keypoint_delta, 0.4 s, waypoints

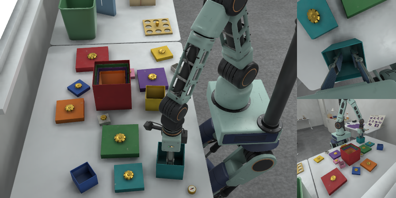R 74 1016 691, 1 100 1, 9 -1 100, 34. Base. Camera 1857, 0 71 70, 100 0 0

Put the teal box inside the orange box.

R501512500498501499498501499 B500500500
